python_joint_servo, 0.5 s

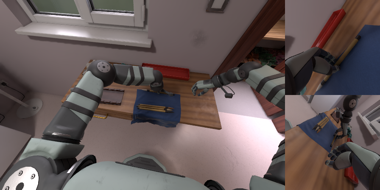R joints 104 44 63 71 48 -42 -129, 551 -243 879, -1 0 -100, 17 99 0, 10, tips 13 28 105, 18 51 105, 3 51 105, -11 51 102. L joints 98 2 61 76 51 21 -22, 583 -20 813, 0 0 -100, -99 12 0, 9, tips 13 -26 105, 18 -48 105, 3 -47 106, -10 -45 102. Torso joints 688. Base. Head 10 55. Camera 126 11 1410, 56 10 -82, 17 -98 0
right.servo_j([1.808, 0.770, 1.101, 1.243, 0.842, -0.739, -2.255])
right.gripper.move(0.010)
right.move_thumb(0.013, 0.028, 0.105)
right.move_index(0.018, 0.051, 0.105)
right.move_middle(0.003, 0.051, 0.105)
right.move_ring(-0.011, 0.051, 0.102)
left.servo_j([1.707, 0.032, 1.071, 1.333, 0.882, 0.365, -0.385])
left.gripper.move(0.009)
left.move_thumb(0.013, -0.026, 0.105)
left.move_index(0.018, -0.048, 0.105)
left.move_middle(0.003, -0.047, 0.106)
left.move_ring(-0.010, -0.045, 0.102)
torso.move(0.688)
base.move(0.000, 0.000, 0.000)
head.move(0.175, 0.961)

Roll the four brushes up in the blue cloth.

right.servo_j([1.808, 0.769, 1.100, 1.242, 0.842, -0.740, -2.255])
right.gripper.move(0.009)
right.move_thumb(0.012, 0.028, 0.105)
right.move_index(0.018, 0.051, 0.106)
right.move_middle(0.003, 0.050, 0.105)
left.servo_j([1.693, 0.009, 1.055, 1.242, 0.850, 0.320, -0.434])
left.gripper.move(0.000)
left.move_thumb(0.013, -0.031, 0.104)
left.move_index(0.018, -0.047, 0.105)
left.move_middle(0.003, -0.046, 0.105)
